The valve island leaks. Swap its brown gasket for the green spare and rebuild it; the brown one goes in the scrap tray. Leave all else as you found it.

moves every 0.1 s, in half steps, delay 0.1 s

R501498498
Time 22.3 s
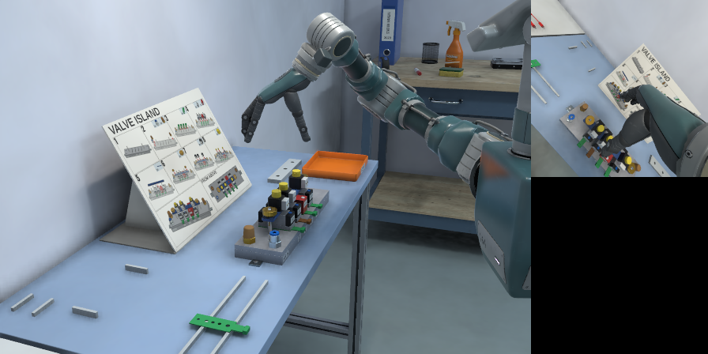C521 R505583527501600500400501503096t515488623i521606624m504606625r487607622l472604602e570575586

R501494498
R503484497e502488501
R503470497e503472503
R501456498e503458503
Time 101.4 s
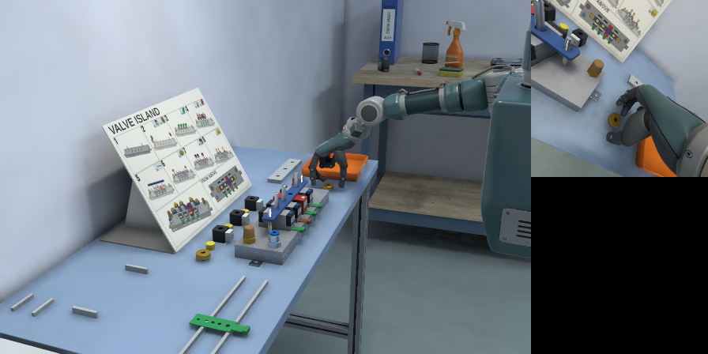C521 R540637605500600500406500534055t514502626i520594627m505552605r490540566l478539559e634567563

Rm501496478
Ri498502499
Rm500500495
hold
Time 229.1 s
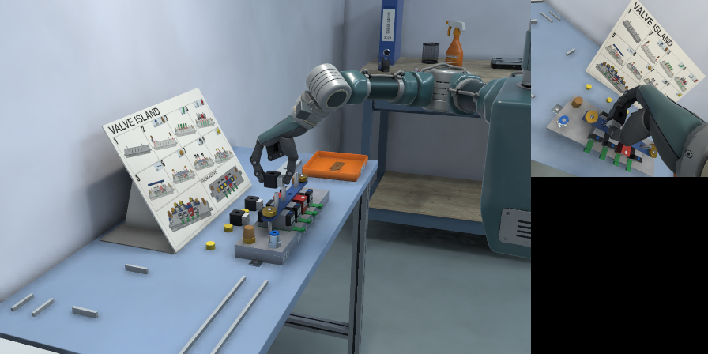C521 R506609532500600500406500534036t515521624i524573625m506573625r490542556l478542551e601567564

R505510497
hold
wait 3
R500502500502500500500
R500508502
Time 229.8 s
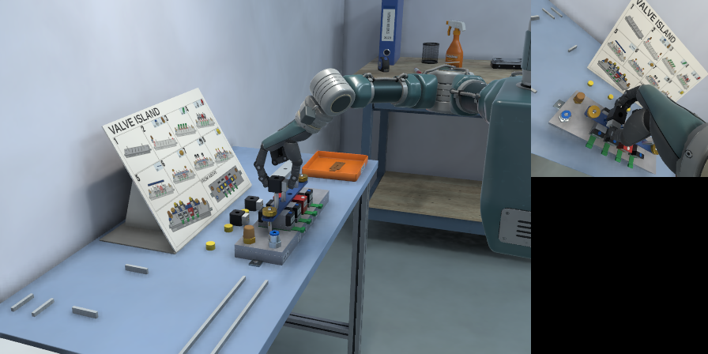C521 R506610532500600500406500534036t515521624i524573625m506573625r490542556l478542551e602568565

R500510500502500500500
R501510498
R501508496
R501508498
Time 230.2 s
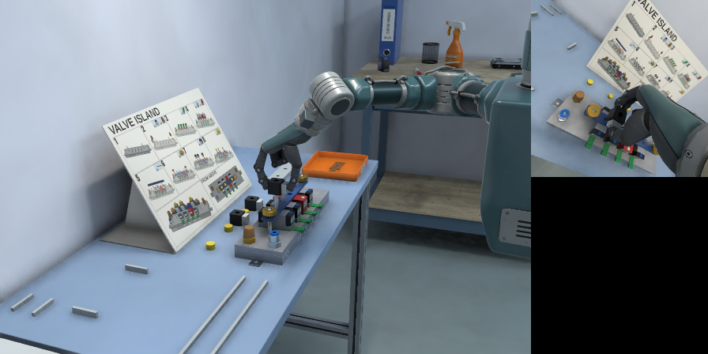C521 R506612532501600501406500534036t515521624i524573625m506573625r490542556l478542551e602569564

hold
hold
hold
hold
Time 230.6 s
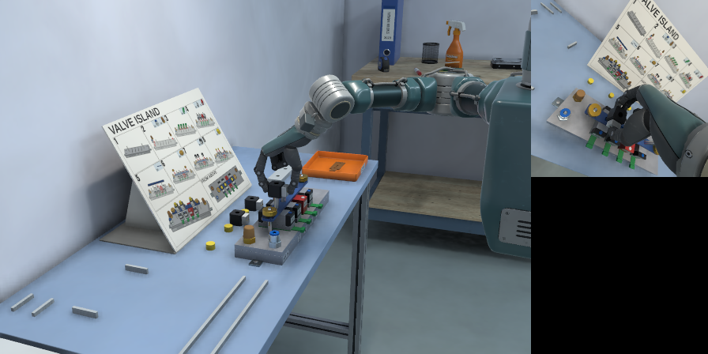C521 R506613532501600501406500534036t515521624i524573625m506573625r490542556l478542551e602569564

hold
R501520498
R500538498
R501540498
R501528498t500508499i500496500m500496499
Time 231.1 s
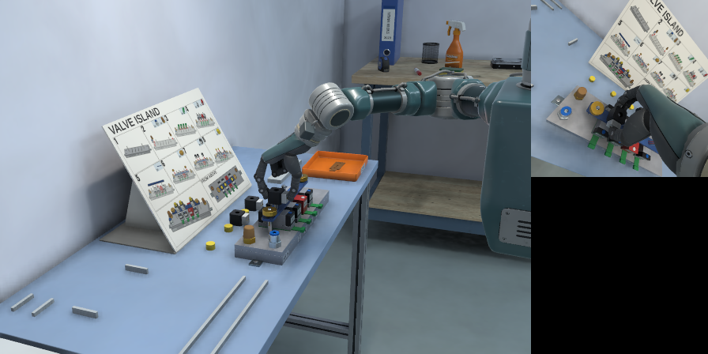C521 R506619532501600501406500534036t515521624i524573625m506573625r490542556l478542551e602571564

R501514498t500503500i500499500m500499500
R500506498t500499500i500501500m500501500
Rt500499500
Rt500498500i500502500m500502500
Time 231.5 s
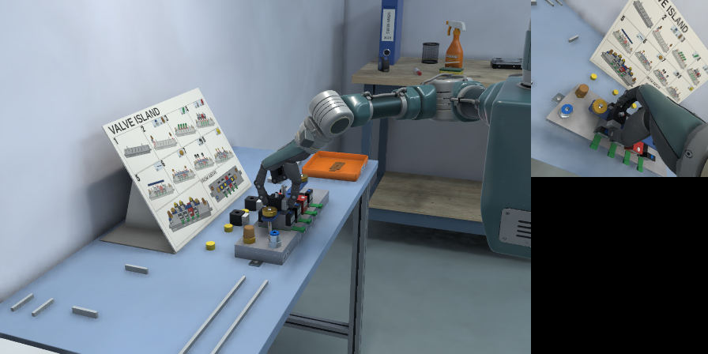C521 R506621532501600501406500534040t515519624i524574625m506574625r490542556l478542551e602572564

Rt500498500i500503500m500503500
Rt500494500i500506500m500506500r500499502l500499501
R501498496t500495500r500497503
Rr500498506l501498505
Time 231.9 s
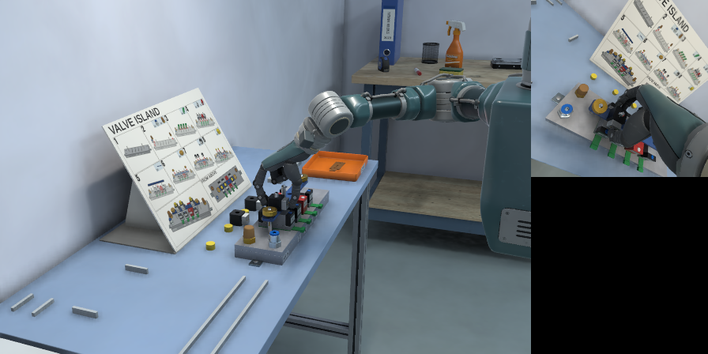C521 R506621532501600501406500534049t515514624i524579625m506579625r490541557l478541552e602572564

Rl501499503
Rr500500503l501499506
Rr500500502l500499504
Rr500500502l500499504
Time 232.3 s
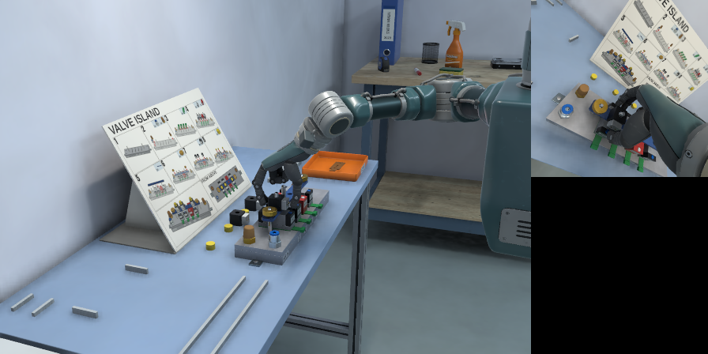C521 R506621532501600501406500534052t515513624i524580625m506580625r490540563l478539558e602572564

Rr500500502
Rr500500502
Rr500500502
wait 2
R501486498
R501472498e503482503
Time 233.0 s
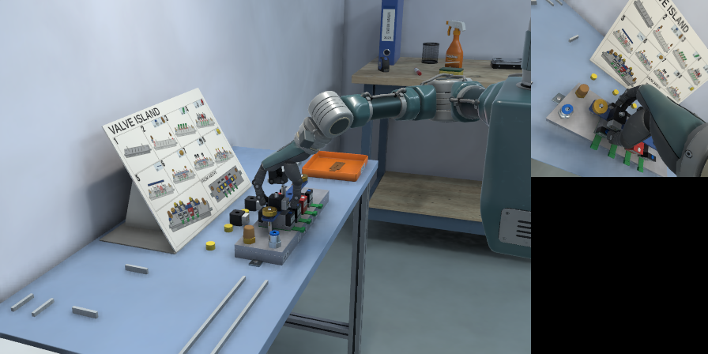C521 R506619532501600501406500534052t515513624i524580625m506580625r490540566l478539559e602572564

R501452498
R498442500
R478438518
R454446539
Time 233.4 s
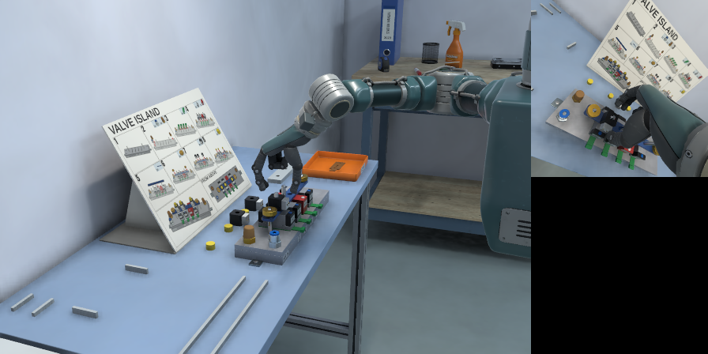C521 R503608535500600501406500534052t515513624i524580625m506580625r490540566l478539559e601567564

R436482556
R429524562
R438562555500500502500
R449582544e475530490
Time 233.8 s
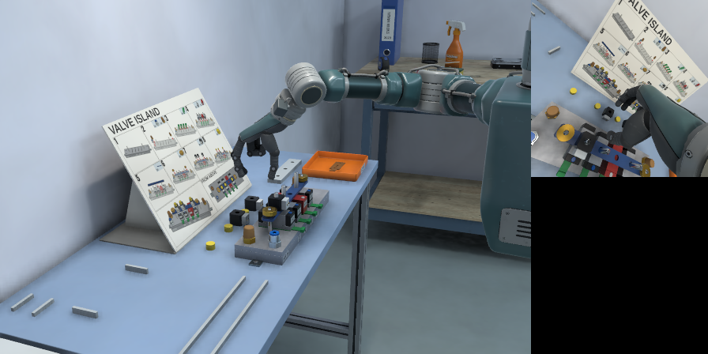C521 R491612546501600500406501534052t515513624i524580625m506580625r490540566l478539560e593569563

R463592532500500502500e477530490
R469586524
R481564515
R490542509
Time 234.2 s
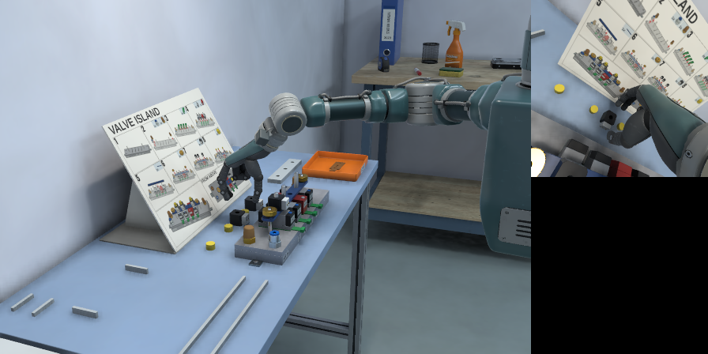C521 R484630552501600500406500534052t515513624i524580625m506580625r490540566l478539560e589575561

R497518503
R500506498
hold
hold
hold
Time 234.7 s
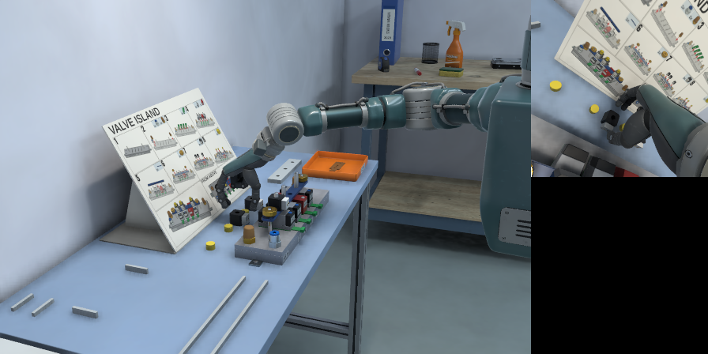C521 R484631552500600500406500534052t515513624i524580625m506580625r490540566l478539560e589576560

R501502498
R503508497
R501522498
R501534498t500503500i500497500m500497500
R501534496t500505500i500495500m500495500
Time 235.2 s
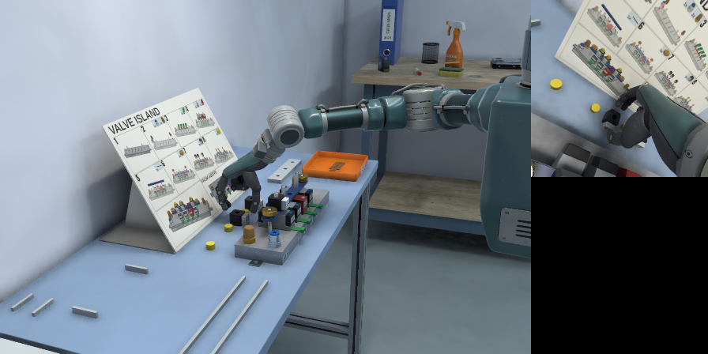C521 R484635552500600501406500534052t515513624i524580625m506580625r490540566l478539560e589578560

R501522496t500505500i500495500m500495500
R501510496t500503500i500499500m500499500
Rt500507499i500497499m500497499r500501499l501500499
Rt500501500i500499500m500499500r500501500l501500500
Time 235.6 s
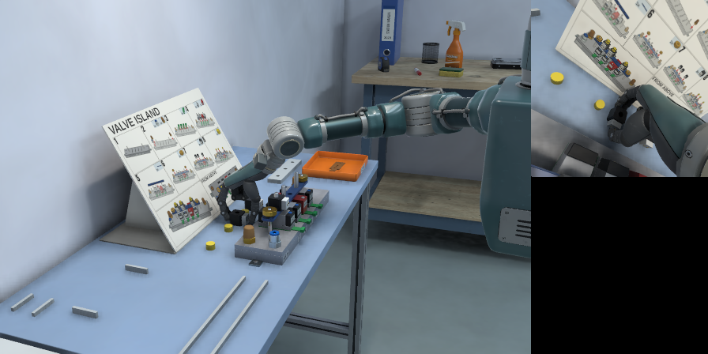C521 R484639552500600501406500534042t515518624i524576625m506576625r490540566l478539559e588579559

Rt500504500i500497500m500497500r500500499l500500499
Rt500507499i499495500m500496499r500500497l500500498
Rt501510498i499494499m500495499
Rr500500497l501501497
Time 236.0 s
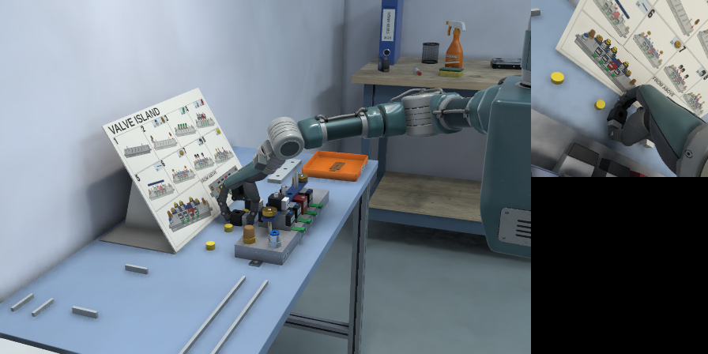C521 R484639552500600500406500534037t515521624i523573625m506574625r490540563l479539557e588579559

Rt501511498i500493499m500494499r500500497
Rl501501498
Rr500500497l500500498
R501494498l500500498
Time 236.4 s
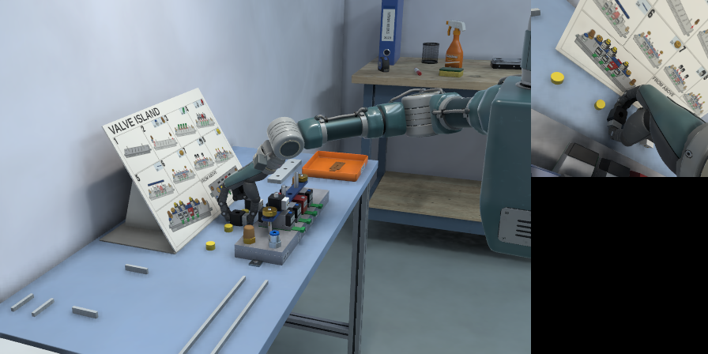C521 R484639552500600500406500534036t515521624i524573625m506573625r490540559l479540554e588579559

R507476496i499494499r500501497l500500498
R513452495
R522424490l500501498
R530406488e522456515
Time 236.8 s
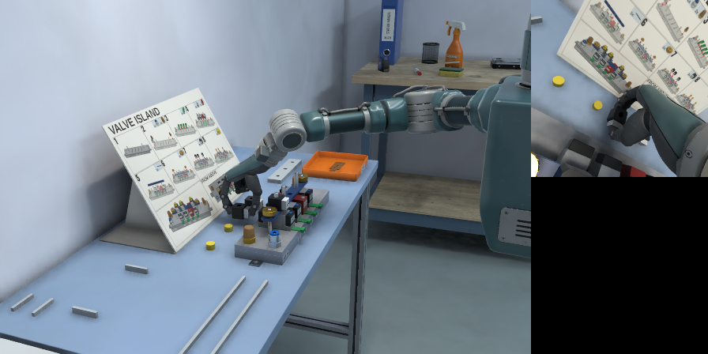C521 R486631552500600501406500534036t515521624i524573625m506573625r490541557l479540552e591576561

R537396484r499501499
R544402480
R558414477
R568430474
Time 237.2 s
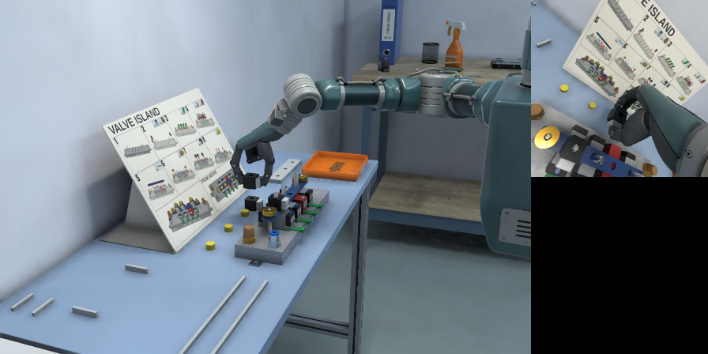C521 R497609548499600501406499534036t515521624i524573625m506573625r490542557l478541551e598568564

R575464470
R573498471
R554518478
R531520486
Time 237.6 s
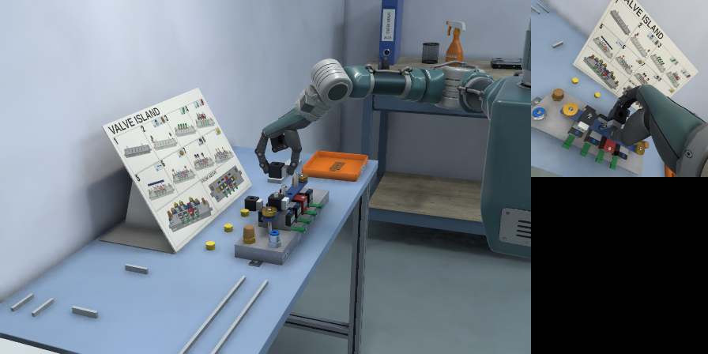C521 R510608543499600501406499534036t515521624i524573625m506573625r490542556l478541551e610566565

hold
R503504495
hold
hold
hold
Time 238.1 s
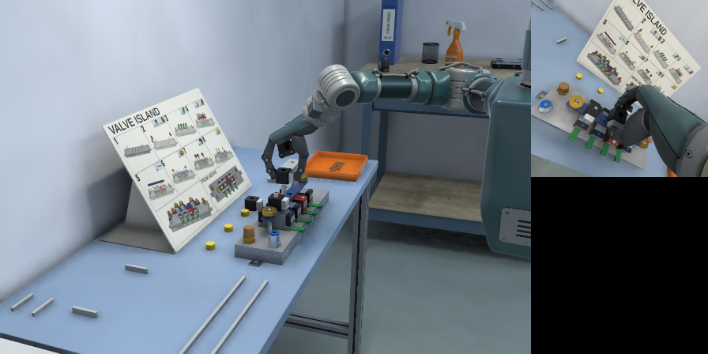C521 R510609543500600500406500534036t515521624i524573625m506573625r490542556l478541551e611567565

R500506500500500498500
R500512500
R500514498
R500510498
R500508498
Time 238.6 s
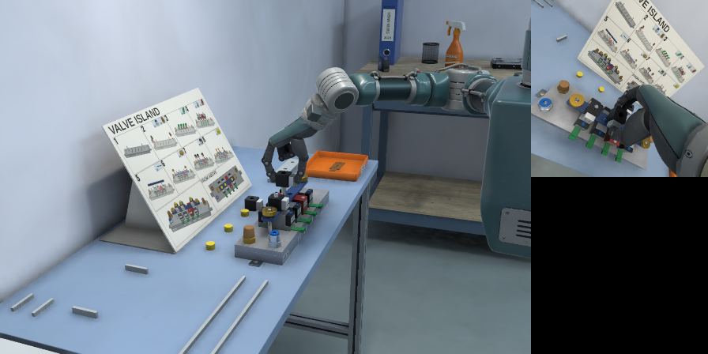C521 R510612543501600500406501534036t515521624i524573625m506573625r490542556l478541551e610567565

R501508498
hold
hold
hold
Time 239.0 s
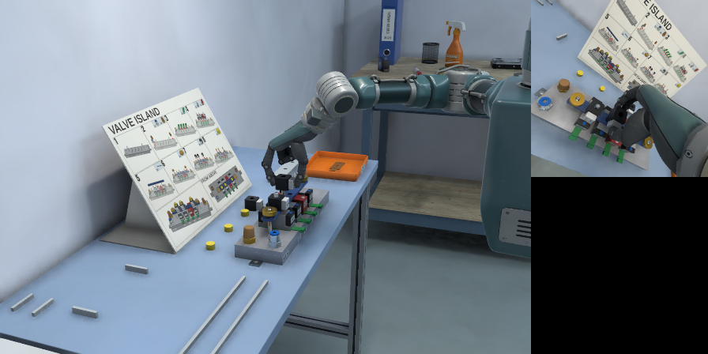C521 R510613543501600500406501534036t515521624i524573625m506573625r490542556l478541551e611568565

R500520498
R500538498
R501540496
R501526496t501508499i500496499m500496499r500501499l500501500
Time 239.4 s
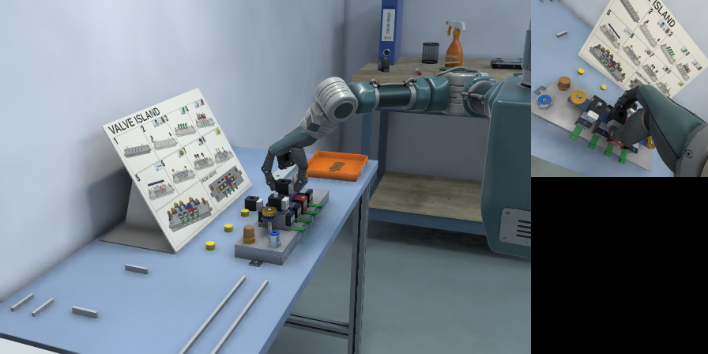C521 R510618543501600500406501534036t515521624i524573625m506573625r490542556l478541551e611570565

R501514496t500503500i500499500m500499500l500501500
R500504498t500499500i500501500m500501500r500499500l500499500e502494501
Rt500499500i500502500m500502500r500499500l500499500
Rt500499500i500502500m500502500
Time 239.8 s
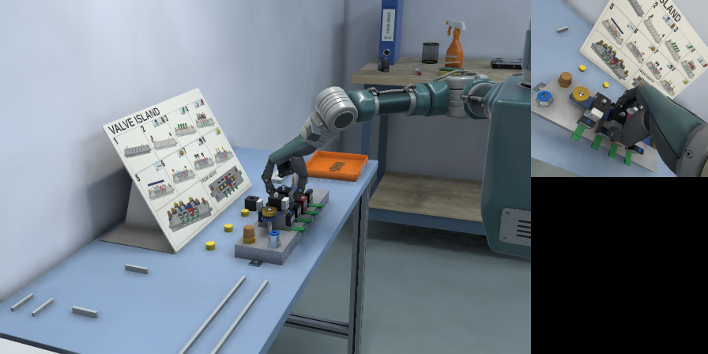C521 R510621543501600500406501534039t515519624i524573625m506574625r490542556l478541551e611569565

Rt500498500i500503500m500503500
Rt500495500i500506500m500505500r500500502l501500501
Rt500495500m500505500r500499504l501498503
Rr500499503l501499505
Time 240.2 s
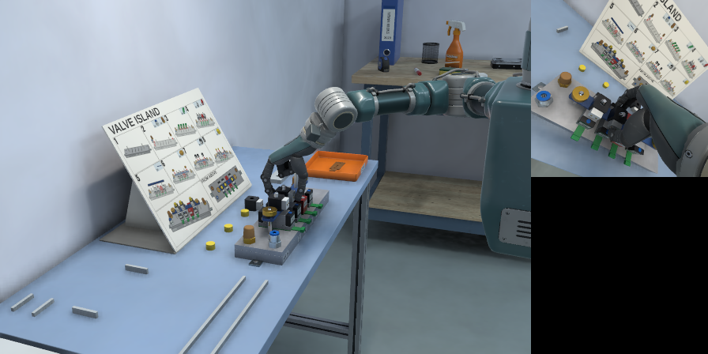C521 R510621543501600500406501534047t515516624i524578625m506578625r490541557l478541552e611569565

R501494498r500499506
R501482498l500500502
R501464498r500500504l500500502
R501444498r500500502
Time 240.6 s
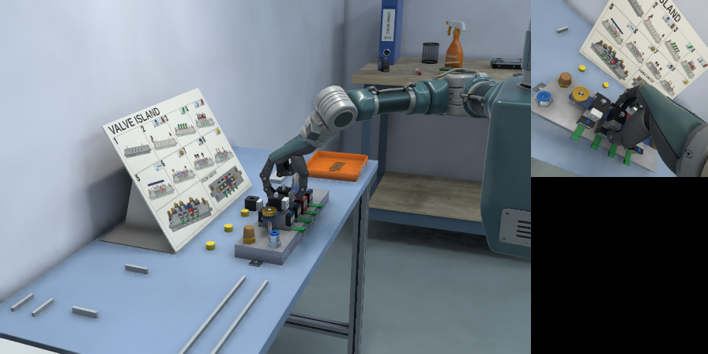C521 R510619543501600500406501534051t515514624i524580625m506580625r490540563l478539556e611569565

R494436508r500500502l500500502
R481442530
R466464554l501500501
R458496569l501500501
